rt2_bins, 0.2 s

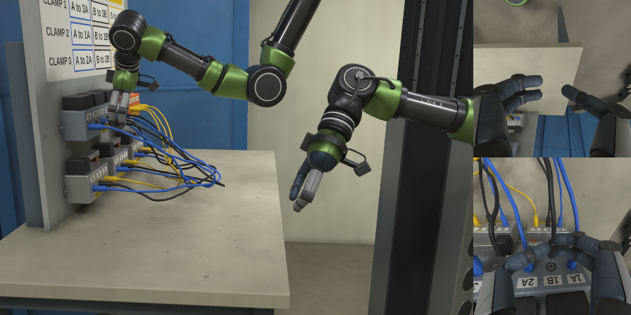R 558 -442 221, 21 0 -98, 44 89 10, 6, tips 0 -11 127, 12 13 131, -12 12 131. L 390 47 132, 28 -27 -92, 68 73 0, 26, tips 0 22 130, 12 -21 130, -12 -21 130. Base. Camera 871 589 405, -53 -81 -25, -84 54 1

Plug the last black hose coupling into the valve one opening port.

0 130 127 127 128 128 128 255 128 127 129 128 129 129 128 129 129 128 128 128 128 128 128 203 128 128 128 128 128 128 128 128 128 128 128 128
